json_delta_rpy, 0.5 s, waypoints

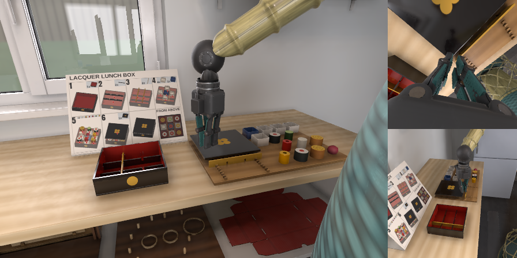R 605 132 94, 0 0 -100, -83 -56 0, 11. Base. Camera 29 233 356, 93 -10 -36, -11 -99 -3

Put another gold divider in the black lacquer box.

{"arm": {"position": {"x": -2.8, "y": -86.3, "z": -21.1}, "rotation": {"roll": -0.5, "pitch": 0.0, "yaw": -25.3}}}
